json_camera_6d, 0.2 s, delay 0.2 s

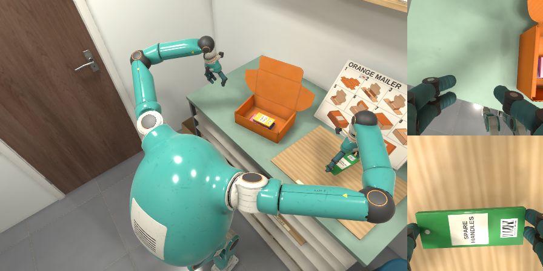R 563 102 1017, 12 64 76, 89 -41 21, 126, tips 0 -77 144, 12 66 146, -12 66 146. L 73 -270 1271, 26 50 82, 74 44 -51, 45, tips 0 31 146, 12 -31 146, -12 -31 147. Base. Camera 979, -12 -65 -75
{"right": {"position": [0.563, 0.102, 1.017], "rotation": [-0.447, -0.646, 0.619, 0.887, -0.413, 0.209], "gripper": 0.126, "thumb": [0.000, -0.077, 0.144], "index": [0.012, 0.066, 0.146], "middle": [-0.012, 0.066, 0.146]}, "left": {"position": [0.073, -0.270, 1.271], "rotation": [0.620, -0.742, 0.254, 0.739, 0.445, -0.506], "gripper": 0.045, "thumb": [0.000, 0.031, 0.146], "index": [0.012, -0.031, 0.146], "middle": [-0.012, -0.031, 0.147]}, "base": [0.000, 0.000, 0.000]}

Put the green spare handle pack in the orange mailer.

{"right": {"position": [0.544, 0.082, 1.023], "rotation": [-0.376, -0.676, 0.634, 0.919, -0.361, 0.160], "gripper": 0.111, "thumb": [0.000, -0.071, 0.147], "index": [0.012, 0.061, 0.148], "middle": [-0.012, 0.060, 0.147]}, "left": {"position": [0.073, -0.270, 1.271], "rotation": [0.620, -0.742, 0.254, 0.739, 0.445, -0.506], "gripper": 0.046, "thumb": [0.000, 0.031, 0.145], "index": [0.012, -0.031, 0.146], "middle": [-0.012, -0.030, 0.147]}, "base": [0.000, 0.000, 0.000]}
